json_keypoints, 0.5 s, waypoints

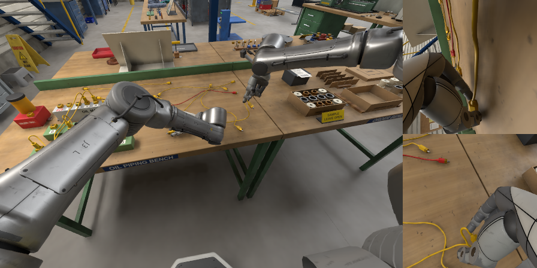R 715 -313 126, -14 38 -91, 63 -68 -38, 16, tips 15 28 134, 16 73 135, 7 47 80, -11 43 71. L 674 39 11, -17 84 -51, -98 -20 0, 11, tips 16 -32 134, 16 -71 135, 7 -47 81, -11 -44 71. Base. Head -9 46. Camera 136 -15 537, 69 -10 -72, -15 -99 0
{"right": {"points": [731.8, -359.0, 235.2, 703.4, -301.2, 132.4, 725.9, -325.5, 118.8], "thumb": [14.9, 28.2, 134.4], "index": [16.4, 73.0, 135.2], "middle": [7.1, 47.4, 80.4], "ring": [-10.8, 43.5, 71.4]}, "left": {"points": [694.2, -62.5, 72.1, 658.9, 35.5, 10.6, 688.8, 41.6, 10.7], "thumb": [15.6, -32.2, 133.8], "index": [16.0, -70.8, 135.5], "middle": [6.5, -47.2, 80.5], "ring": [-10.8, -43.6, 71.3]}, "base": [0.0, 0.0, 0.000], "head": [-0.151, 0.801]}

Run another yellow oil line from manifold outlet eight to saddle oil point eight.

{"right": {"points": [731.6, -358.8, 235.6, 703.2, -301.0, 132.7, 725.5, -325.2, 119.1], "thumb": [14.6, 27.8, 134.0], "index": [16.2, 73.1, 135.0], "middle": [6.3, 46.4, 79.4], "ring": [-10.8, 43.5, 71.5]}, "left": {"points": [693.4, -61.5, 69.6, 663.2, 37.3, 7.7, 682.8, 41.3, 7.7], "thumb": [16.7, -40.0, 134.4], "index": [17.3, -61.3, 135.6], "middle": [6.4, -47.0, 80.4], "ring": [-10.8, -43.9, 70.9]}, "base": [0.0, 0.1, 0.000]}
